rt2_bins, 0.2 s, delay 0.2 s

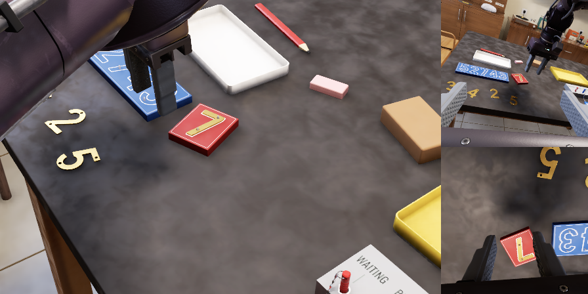R 619 -164 104, 6 -3 -100, 51 86 0, 42. L 419 166 234, 72 -68 -17, -64 -73 24, 110. Camera 100 -466 561, 68 29 -67, 38 -92 -1

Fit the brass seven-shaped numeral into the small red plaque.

1 128 128 128 128 128 128 158 128 128 128 128 128 128 0
